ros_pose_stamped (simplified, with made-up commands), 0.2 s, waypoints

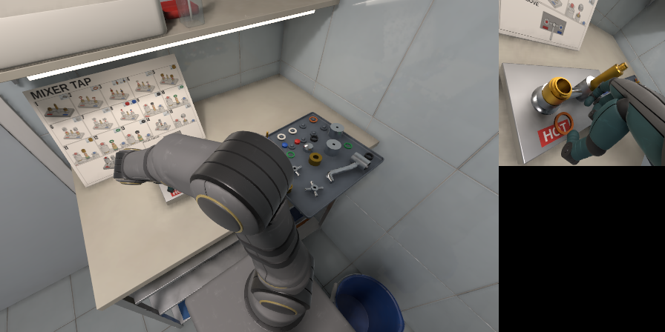R 440 59 57, 0 0 -100, 49 -87 0, 27, tips 13 12 91, 13 67 91, 5 37 63. Base. Head -34 50. Camera 3 116 592, 53 -36 -76, -56 -83 0
pose: {position: {x: 0.4395, y: 0.0593, z: 0.0566}, orientation: {x: 0.967, y: 0.255, z: 0.002, w: 0.000}}
gripper: {position: 0.0275}
thumb: {thumb_x: 0.0126, thumb_y: 0.0119, thumb_z: 0.0906}
index: {index_x: 0.0132, index_y: 0.0671, index_z: 0.0912}
middle: {middle_x: 0.0054, middle_y: 0.0367, middle_z: 0.0626}
base: {forward: 0.0000, left: 0.0000, turn_left: 0.000}
head: {pan: -0.600, tilt: 0.871}

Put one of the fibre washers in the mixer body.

pose: {position: {x: 0.4395, y: 0.0587, z: 0.0491}, orientation: {x: 0.968, y: 0.250, z: 0.002, w: 0.001}}
gripper: {position: 0.0277}
thumb: {thumb_x: 0.0127, thumb_y: 0.0116, thumb_z: 0.0906}
index: {index_x: 0.0132, index_y: 0.0673, index_z: 0.0912}
middle: {middle_x: 0.0054, middle_y: 0.0367, middle_z: 0.0627}
base: {forward: 0.0000, left: 0.0001, turn_left: 0.000}
head: {pan: -0.602, tilt: 0.872}
